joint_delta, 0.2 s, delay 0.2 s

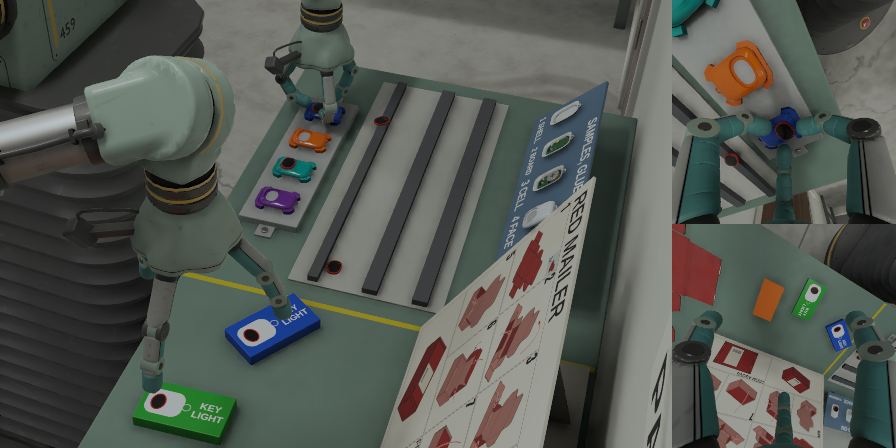R joints 114 63 -99 95 -123 126 78, 464 -410 221, 0 0 -100, 0 100 0, 142, tips 0 -82 147, 71 41 147, -71 41 147. L joints 104 47 -127 136 -125 77 -109, 344 219 10, 1 0 -100, -100 -6 -1, 30, tips 0 23 133, 20 -12 133, -19 -11 132. Torso joints 293. Camera 821 -1009 946, -26 70 -66, 93 36 2

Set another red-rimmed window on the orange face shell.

L515503510486529507491501t500500500i500501500m500500500
